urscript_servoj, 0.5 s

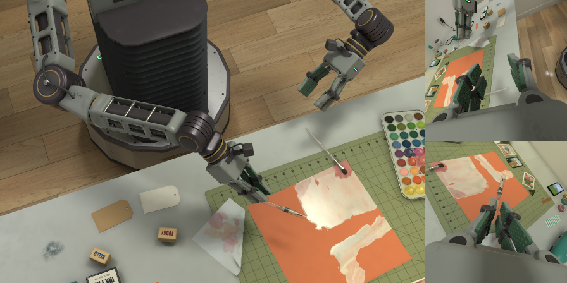R joints 75 15 -63 68 -120 57 1, 807 58 131, 58 47 -66, 70 -71 11, 11. L joints 29 51 -6 99 102 -81 119, 608 298 145, 32 -80 -52, -95 -24 -20, 56. Torso joints 134. Camera 1353 -262 1551, -45 17 -88, 35 94 0
servoj([1.3115, 0.2532, -1.0964, 1.1878, -2.0967, 0.9905, 0.0106]) # right
rq_move(231) # right
servoj([0.5003, 0.8888, -0.0963, 1.7287, 1.7882, -1.4096, 2.0738]) # left
rq_move(128) # left
set_torso([0.134])

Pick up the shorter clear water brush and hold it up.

servoj([1.2961, 0.3019, -1.0399, 1.2352, -1.8307, 1.0394, -0.4407]) # right
rq_move(255) # right
servoj([0.9110, 0.7884, -0.3893, 1.5738, 1.5875, -1.5801, 2.1121]) # left
